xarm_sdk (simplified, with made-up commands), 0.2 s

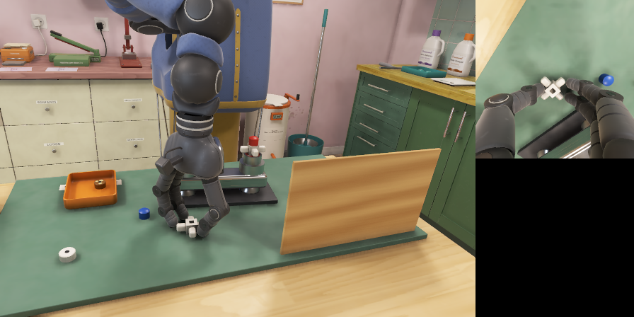R 826 -197 35, -2 -2 -100, -75 -66 3, 39, tips 0 -31 176, 15 30 178, -15 31 178. Base. Camera 1365 -271 410, -88 26 -41, 25 97 6
arm.set_servo_cartesian([825.7, -196.8, 35.1, 178.0, -0.1, -48.3])
arm.set_gripper_position(216)
arm.move_thumb(0.0, -30.8, 176.3)
arm.move_index(15.2, 30.4, 178.1)
arm.move_middle(-15.2, 30.6, 178.4)
base.move(0.0, 0.0, 0.0)

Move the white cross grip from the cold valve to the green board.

arm.set_servo_cartesian([825.1, -196.6, 39.0, 178.1, -0.1, -48.3])
arm.set_gripper_position(244)
arm.move_thumb(0.0, -33.1, 176.4)
arm.move_index(15.2, 32.6, 178.1)
arm.move_middle(-15.2, 32.9, 178.4)
